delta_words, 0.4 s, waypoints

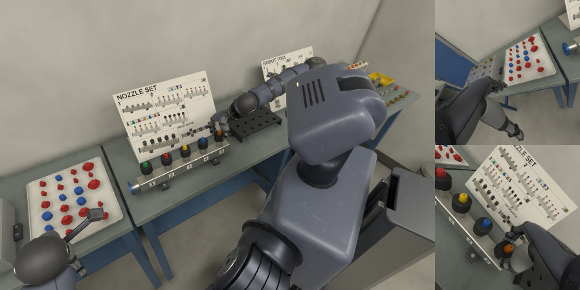R 14 638 714, 0 100 0, -75 0 66, 33, tips 14 23 124, 24 71 125, 7 71 125, -10 42 56, -22 41 51. L -360 593 208, 0 100 0, 83 0 -56, 96, tips 15 12 123, 21 -106 124, 4 -106 125, -13 -107 122, -28 -104 102. Base. Camera 761, 1 70 71, 100 -1 0

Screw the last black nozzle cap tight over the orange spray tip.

R left 1 up 1 away 1 cw 43 close 15t504520495i499491498m499490497r500500500l500500500 L right 0 B500500500
